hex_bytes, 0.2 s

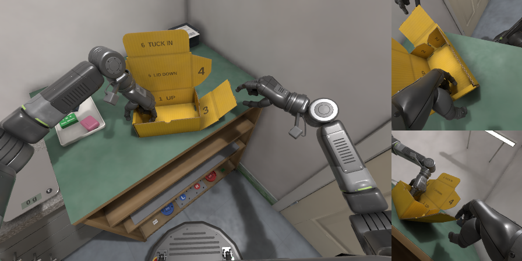R 153 425 439, -62 65 45, -52 -76 38, 22, tips 15 21 124, 15 73 126, 6 43 74, -10 40 66, -22 39 59. L -199 495 401, -36 93 -5, -92 -36 -15, 40, tips 15 -9 124, 15 -84 125, 6 -44 75, -10 -40 66, -21 -39 60. Base. Head -2 52. Camera 1365, -1 82 58, 100 1 0

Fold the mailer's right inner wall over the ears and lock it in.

7EB7698A87F87EE804C3C80080080080080080080080080080080080080080080080080080080080080070E80080080080080D801800800800800800800800800800800800800800800
